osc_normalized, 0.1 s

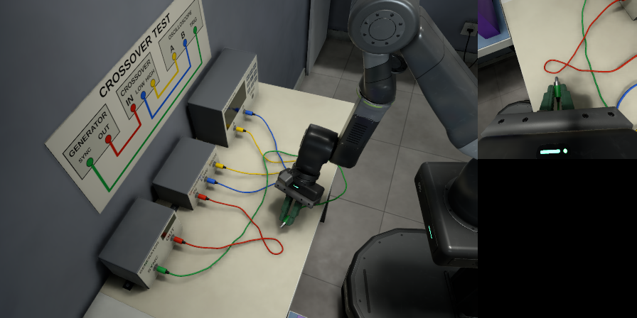R 514 22 48, 30 45 -84, 82 -57 -2, 13. Camera 522 497 938, 12 -59 -80, -99 -8 -9

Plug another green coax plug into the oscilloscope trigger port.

[0.007, -0.130, 0.055, 0.015, 0.018, -0.101, 1.00]
